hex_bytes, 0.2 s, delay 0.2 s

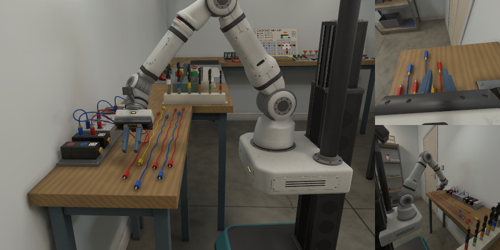R -173 345 799, -4 65 -76, -100 0 6, 23. Base. Camera 411, -1 33 94, 100 2 0

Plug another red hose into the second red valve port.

800800800800800800CA6800800800
